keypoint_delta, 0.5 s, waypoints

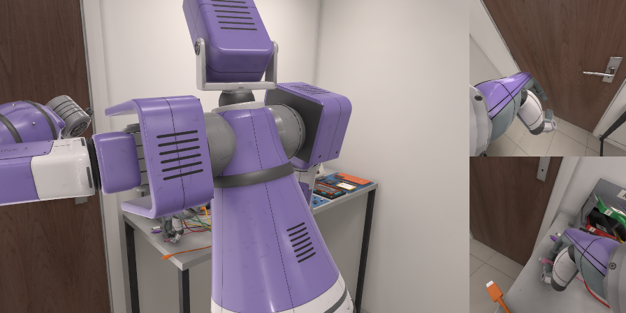R -210 583 1028, -17 97 -18, -70 1 72, 1, tips 18 35 105, 18 58 107, 7 44 68, -10 40 61. L -438 296 793, 3 94 34, 100 0 -9, 12, tips 18 -28 106, 18 -66 108, 6 -44 74, -10 -40 66. Base. Camera 1428, 0 27 96, 100 -1 0

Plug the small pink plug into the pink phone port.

R480488491496501505503501499t501506498i501494497m500500496r500501496 L500500500505500500496500501t500500501i500500499m500500500r500500500 B500500500
